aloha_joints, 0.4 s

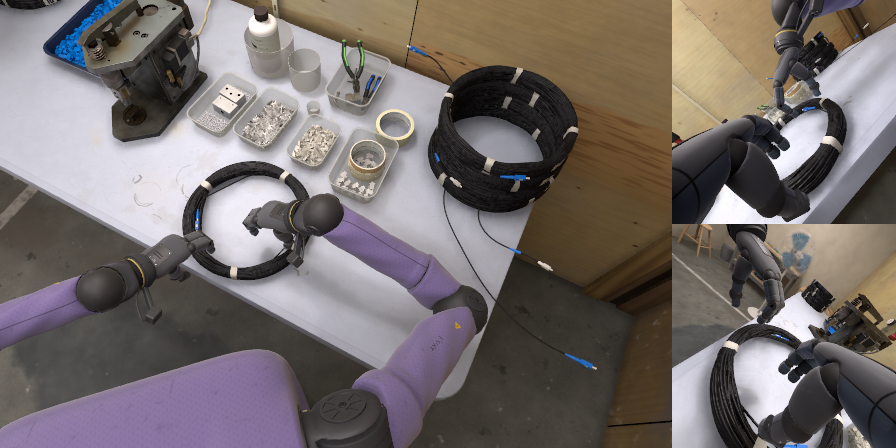R joints 53 55 -36 119 68 -67 4, 532 -225 70, 4 8 -100, 72 69 8, 56, tips 17 4 105, 26 76 106, 7 76 106. L joints 86 23 -84 110 40 -49 42, 523 -66 70, 17 -25 -95, -54 78 -30, 54, tips 17 -5 106, 26 -75 107, 7 -75 107. Torso joints 181. Camera 120 -230 940, 41 -13 -90, -29 -96 1
[1.502, 0.398, -1.470, 1.921, 0.700, -0.855, 0.733, 0.66, 0.017, -0.005, 0.106, 0.026, -0.075, 0.107, 0.007, -0.075, 0.107, 0.930, 0.964, -0.632, 2.081, 1.192, -1.174, 0.074, 0.68, 0.017, 0.004, 0.105, 0.026, 0.076, 0.106, 0.007, 0.076, 0.106, 0.181]

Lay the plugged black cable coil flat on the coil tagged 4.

[1.490, 0.357, -1.477, 1.851, 0.693, -0.828, 0.714, 0.66, 0.017, -0.005, 0.106, 0.026, -0.075, 0.107, 0.007, -0.076, 0.107, 0.881, 1.055, -0.619, 2.175, 1.115, -1.220, 0.239, 0.68, 0.017, 0.004, 0.105, 0.026, 0.077, 0.106, 0.007, 0.076, 0.107, 0.181]
